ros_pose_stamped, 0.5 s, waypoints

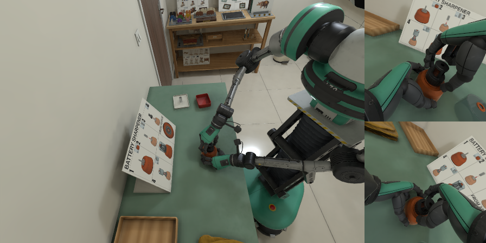R 427 -182 77, 0 1 -100, 97 23 0, 51, tips 15 13 124, 24 80 125, 6 79 126, -10 40 66, -21 39 60. L 428 -174 22, 8 -82 -57, -100 -10 1, 79, tips 15 2 124, 24 -91 125, 6 -93 126, -10 -43 56, -22 -41 51. Base. Camera 666 231 860, -17 -63 -76, -92 37 -10
right_pose: {position: {x: 0.4273, y: -0.1818, z: 0.0765}, orientation: {x: -0.620, y: -0.785, z: -0.002, w: 0.004}}
right_gripper: {position: 0.0513}
right_thumb: {thumb_x: 0.0154, thumb_y: 0.0132, thumb_z: 0.1244}
right_index: {index_x: 0.0240, index_y: 0.0797, index_z: 0.1253}
right_middle: {middle_x: 0.0062, middle_y: 0.0793, middle_z: 0.1255}
right_ring: {ring_x: -0.0099, ring_y: 0.0402, ring_z: 0.0662}
right_little: {little_x: -0.0214, little_y: 0.0387, little_z: 0.0598}
left_pose: {position: {x: 0.4281, y: -0.1738, z: 0.0224}, orientation: {x: 0.657, y: -0.594, z: 0.342, w: 0.313}}
left_gripper: {position: 0.0793}
left_thumb: {thumb_x: 0.0154, thumb_y: 0.0019, thumb_z: 0.1245}
left_index: {index_x: 0.0244, index_y: -0.0913, index_z: 0.1255}
left_middle: {middle_x: 0.0063, middle_y: -0.0934, middle_z: 0.1257}
left_ring: {ring_x: -0.0099, ring_y: -0.0428, ring_z: 0.0560}
left_little: {little_x: -0.0218, little_y: -0.0413, little_z: 0.0509}
base: {forward: 0.0000, left: 0.0000, turn_left: 0.000}

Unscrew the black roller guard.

right_pose: {position: {x: 0.4290, y: -0.1823, z: 0.0771}, orientation: {x: -0.951, y: -0.310, z: 0.000, w: 0.000}}
right_gripper: {position: 0.0413}
right_thumb: {thumb_x: 0.0154, thumb_y: 0.0177, thumb_z: 0.1244}
right_index: {index_x: 0.0240, index_y: 0.0744, index_z: 0.1253}
right_middle: {middle_x: 0.0062, middle_y: 0.0739, middle_z: 0.1255}
right_ring: {ring_x: -0.0099, ring_y: 0.0402, ring_z: 0.0659}
right_little: {little_x: -0.0212, little_y: 0.0386, little_z: 0.0599}
left_pose: {position: {x: 0.4281, y: -0.1736, z: 0.0221}, orientation: {x: 0.657, y: -0.595, z: 0.342, w: 0.313}}
left_gripper: {position: 0.0646}
left_thumb: {thumb_x: 0.0173, thumb_y: -0.0432, thumb_z: 0.1195}
left_index: {index_x: 0.0223, index_y: -0.0676, index_z: 0.1243}
left_middle: {middle_x: 0.0061, middle_y: -0.0719, middle_z: 0.1234}
left_ring: {ring_x: -0.0100, ring_y: -0.0431, ring_z: 0.0559}
left_little: {little_x: -0.0211, little_y: -0.0405, little_z: 0.0516}
base: {forward: 0.0000, left: -0.0001, turn_left: 0.000}
